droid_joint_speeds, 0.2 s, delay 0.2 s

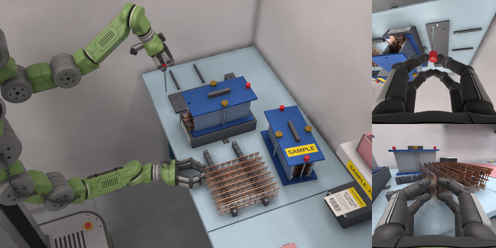R joints -17 -5 25 49 52 49 20, 649 -180 44, 94 -34 -1, -34 -94 1, 11, tips 19 -13 146, 18 13 146, -18 14 147, -18 -14 146. L joints 4 9 67 49 142 126 35, 654 211 250, 41 -7 -91, 17 99 0, 12, tips 18 12 146, 18 -16 146, -18 -6 146, -18 4 146. Torso joints 780. Base. Camera 354 -950 1278, 20 62 -76, 94 -33 -3

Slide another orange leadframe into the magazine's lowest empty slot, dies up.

[0.01, 0.00, 0.00, 0.00, 0.00, -0.01, 0.01, 0.97, 0.000, 0.016, 0.003, 0.000, 0.018, 0.001, 0.000, 0.008, 0.001, 0.000, 0.018, 0.000, 0.00, 0.00, 0.00, 0.00, 0.00, 0.00, 0.00, 1.00, 0.000, 0.000, 0.000, 0.000, 0.000, 0.000, 0.000, 0.000, 0.000, 0.000, 0.000, 0.000, 0.000, 0.000, 0.000, 0.00]
